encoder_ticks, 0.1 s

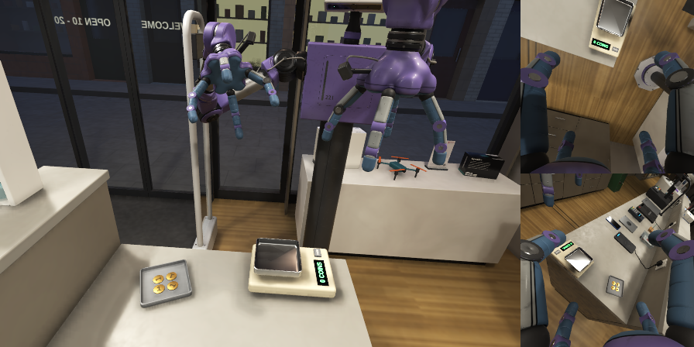R joints 31 54 119 -141 93 -96, 649 -338 373, 77 33 -54, 26 -94 -21, 179, tips 0 -100 179, 99 0 179, 0 99 179, -99 0 179. L joints 96 -21 18 121 149 -151, 737 -10 345, 0 0 -100, -36 -93 0, 195, tips 0 110 179, 110 0 179, 0 -110 179, -110 0 179. Camera 1320 -184 544, -89 -11 -45, -14 99 4
2403,2663,3402,440,3101,954,179,0,-100,179,99,0,179,0,99,179,-99,0,179,3141,1813,2248,3427,3744,332,195,0,110,179,110,0,179,0,-110,179,-110,0,179

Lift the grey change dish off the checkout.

2359,2619,3323,530,2892,939,180,0,-100,179,99,0,179,0,99,179,-99,0,179,3143,1814,2243,3433,3739,336,195,0,110,179,110,0,179,0,-110,179,-110,0,179
